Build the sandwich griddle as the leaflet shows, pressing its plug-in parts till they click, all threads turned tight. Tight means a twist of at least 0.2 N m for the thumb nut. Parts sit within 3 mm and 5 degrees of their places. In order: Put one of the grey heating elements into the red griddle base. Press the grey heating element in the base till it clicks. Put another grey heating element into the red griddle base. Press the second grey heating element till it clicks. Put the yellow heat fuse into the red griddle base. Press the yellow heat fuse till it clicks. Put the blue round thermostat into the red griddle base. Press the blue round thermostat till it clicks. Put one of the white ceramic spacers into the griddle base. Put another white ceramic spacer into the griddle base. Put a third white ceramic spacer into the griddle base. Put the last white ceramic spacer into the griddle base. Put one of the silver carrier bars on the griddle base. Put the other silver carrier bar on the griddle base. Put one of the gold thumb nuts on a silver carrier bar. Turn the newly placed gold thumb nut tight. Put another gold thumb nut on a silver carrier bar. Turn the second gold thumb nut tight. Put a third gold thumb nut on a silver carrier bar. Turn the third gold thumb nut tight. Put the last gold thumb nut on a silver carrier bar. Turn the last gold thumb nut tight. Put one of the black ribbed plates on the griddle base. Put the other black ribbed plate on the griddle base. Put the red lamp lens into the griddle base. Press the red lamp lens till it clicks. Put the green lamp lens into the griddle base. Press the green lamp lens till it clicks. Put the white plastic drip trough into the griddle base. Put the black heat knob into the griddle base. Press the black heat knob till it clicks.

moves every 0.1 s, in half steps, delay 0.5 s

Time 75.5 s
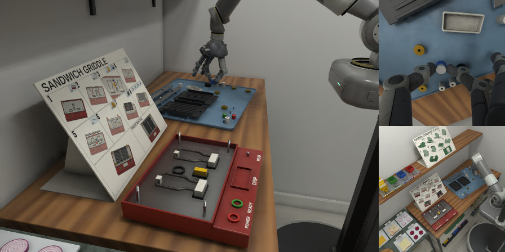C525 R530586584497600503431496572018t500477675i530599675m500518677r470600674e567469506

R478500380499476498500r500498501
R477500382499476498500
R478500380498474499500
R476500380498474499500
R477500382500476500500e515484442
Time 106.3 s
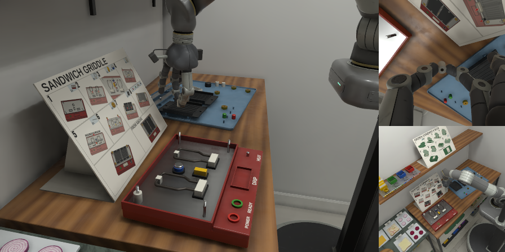C525 R495578461497600506466493594011t500482675i530594676m500517677r470608670e578462425

R499518487498502499500
hold
hold
hold
hold
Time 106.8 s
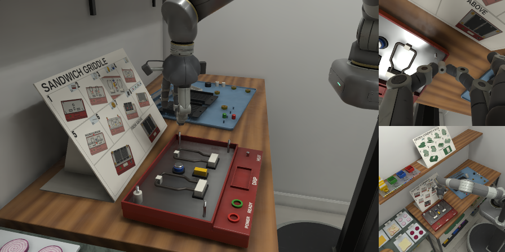C525 R496581440498600508479492597011t500482675i530594676m500516677r470608670e583468412

R500506500
R501512498500498500500
R501520498
R500524500
R501526502
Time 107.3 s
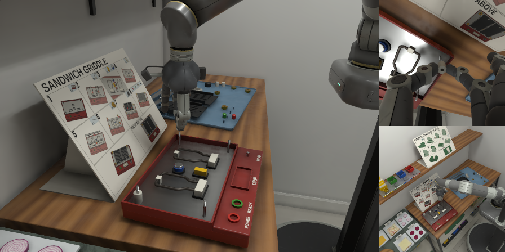C525 R496583439499600507479493598011t500482675i530594676m500517677r470608670e582469412

R499526502
R500524500
R500518500
R500510500
hold
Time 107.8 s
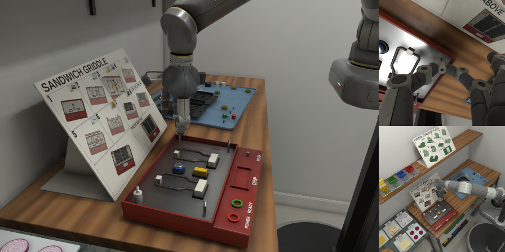C525 R496588439499600507478493597011t500482675i530594676m500517677r470608670e580471412

hold
hold
Rt500505498m500492497
Rt500501500m500499500
Rt500498500m500501500
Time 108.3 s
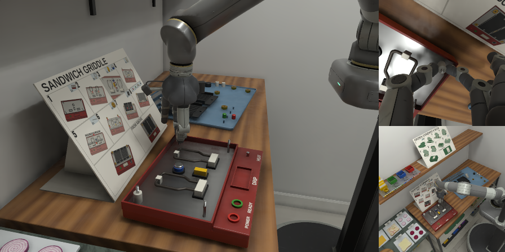C525 R496593439499600507478493597011t500482675i530594676m500517677r470608670e579473412

Rt500497500m500502500
Rt500497500m500502500
hold
Rt500498500i500507497r500504497
Rt500498500i500516491m500502500r500509493
R502494501t500498500i500517491r500509493
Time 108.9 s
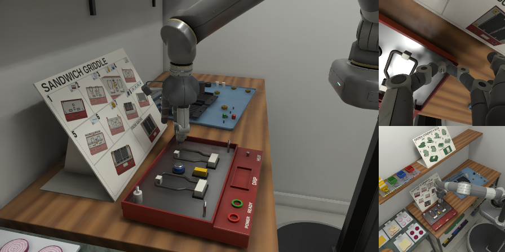C525 R496592439499600507478493597015t500480675i530594676m500519678r470608670e579473412

R502484501i500516490r500511491
R500468500i500514490r500509493
R500450500i500511491
R500448500r500503497
R502462501i500504497
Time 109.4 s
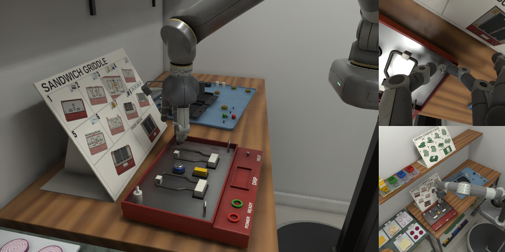C525 R496592439499600507478493597021t500477676i530608669m500521678r470615665e579473412

R500478500r500501499
Ri500501499
hold
hold
hold
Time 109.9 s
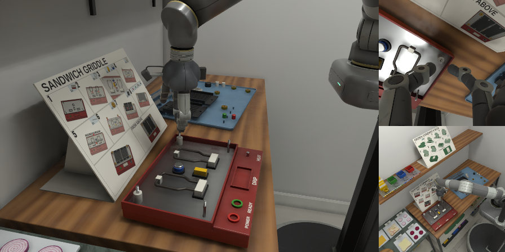C525 R496581439498600507479493597022t500476676i530624658m500522678r470624658e583467413

R503500513t500497500m500503500
R509500529
R518498557500498500500t500497500m500503500
R524498581500496500500e495480526
R531498601500496500500
R534498614500496500500
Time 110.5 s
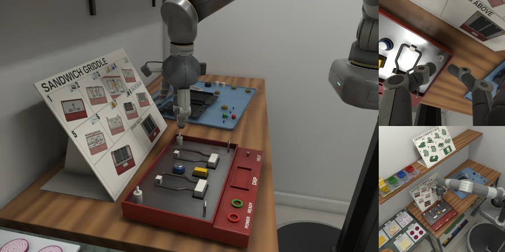C525 R496580439499600507478493597022t500476676i530625657m500522678r470625657e583467414

R536498621500496500500
R536500621500496500500
R535500619500496500500
R535498617502496499500e483486556
R537498619502494499500e481490555
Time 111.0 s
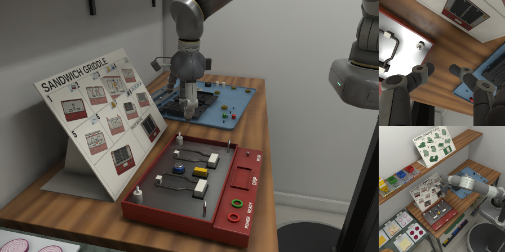C525 R502580460498600507476493597029t500473676i530625657m500525678r470625657e581460423

R537498619500494500500e481490563
R537498619500496500500
R537500619502496501500
R535500619502496501500
R535498619500496500500
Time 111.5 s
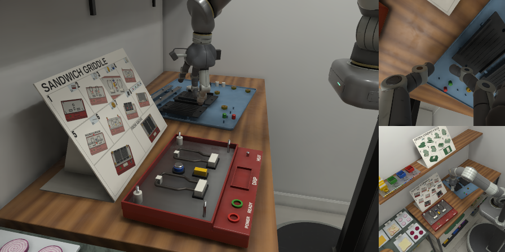C525 R512580493498600507471493596029t500473676i530625657m500525678r470625657e577454440

R535498619500496500500
R537498619502496501500e485510573
R537498619502496501500e487514573
R535500619500496500500e489516580
R536500621500496500500e493518583
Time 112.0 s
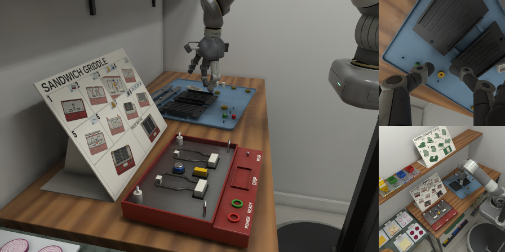C525 R523580529498600506466493594029t500473676i530625657m500525678r470625657e572453460

R536498621502496501500e497520582
R535498617501496502500e499524582
R535498617501494502500
R535506617
R534514613502496501500
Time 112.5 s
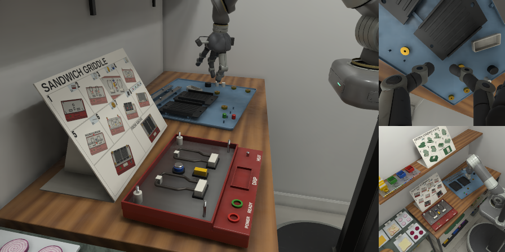C525 R532579559498600506463494593029t500473676i530625657m500525678r470625657e568457483

R528532590
R519546563
R511544538
R504530518
R501514504
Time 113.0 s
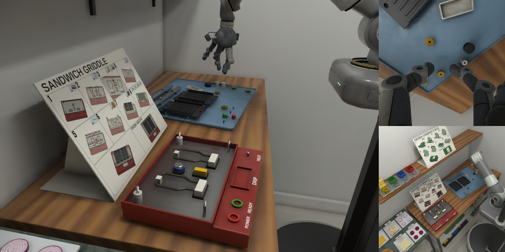C525 R541580592497600506459493591029t500473676i530625657m500525678r470625657e569466507

R500504500
R500500500500500500500
R500500500
hold
hold
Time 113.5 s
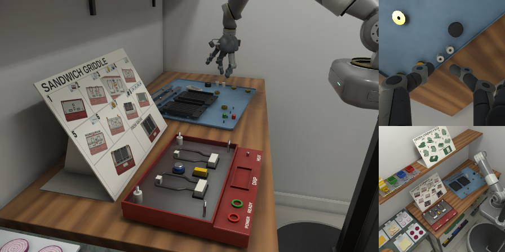C525 R545590605497600506458493590029t500473676i530625657m500525678r470625657e569474516

hold
hold
R501500498
hold
hold
hold
